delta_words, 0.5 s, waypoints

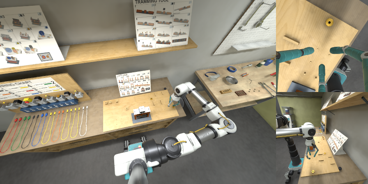R 355 928 429, 0 100 -2, 16 -2 -99, 41, tips 0 -27 199, 23 14 199, -23 13 199. Base. Camera 1077, 0 84 54, 100 1 0

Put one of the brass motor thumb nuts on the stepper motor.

R right 74 down 66 away 24 tipaway 1 open 1t500500500i501500500m499501500 B500499500
